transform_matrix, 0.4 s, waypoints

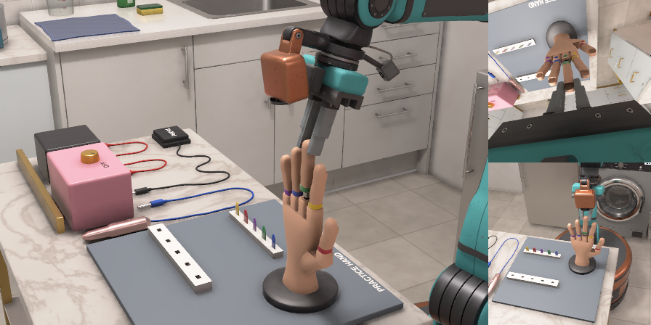R 514 118 278, 31 2 -95, -9 100 0, 18. Camera 965 978 674, -34 -85 -40, -93 38 -1
matrix: -0.945 -0.089 0.315 0.514 -0.086 0.996 0.024 0.118 -0.316 -0.005 -0.949 0.278; gripper: 0.018

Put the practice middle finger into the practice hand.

matrix: -0.945 -0.089 0.316 0.513 -0.086 0.996 0.024 0.118 -0.317 -0.004 -0.949 0.269; gripper: 0.000
